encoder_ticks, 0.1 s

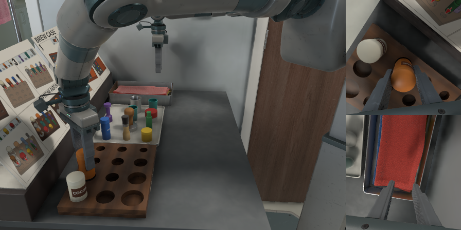R joints 78 -12 -87 34 79 -83 -3, 733 103 143, 0 0 -100, 75 -66 0, 39. L joints 33 97 -70 104 86 -53 -76, 340 659 85, 0 0 -100, 100 7 0, 44. Torso joints 794. Base. Camera -319 894 571, 68 -57 -46, -64 -77 1
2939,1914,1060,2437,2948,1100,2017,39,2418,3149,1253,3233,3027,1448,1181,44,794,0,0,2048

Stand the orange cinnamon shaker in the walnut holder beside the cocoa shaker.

2939,1915,1060,2438,2948,1100,2018,39,2415,3144,1251,3228,3023,1454,1182,39,794,0,0,2048
